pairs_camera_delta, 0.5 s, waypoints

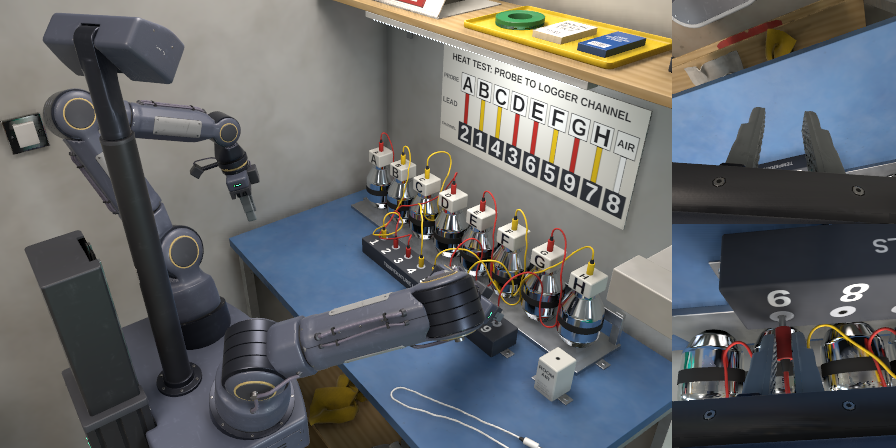R 360 204 1411, 64 35 68, -54 -42 73, 12. L -205 -30 1498, 22 81 54, -13 -53 84, 32. Base. Camera 1030, -5 -84 -54

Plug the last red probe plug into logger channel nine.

R: position x=-1 y=+14 z=+9 rotation rx=-0.1 ry=-0.5 rz=+0.5 grip=-12 | L: position x=+0 y=+0 z=+0
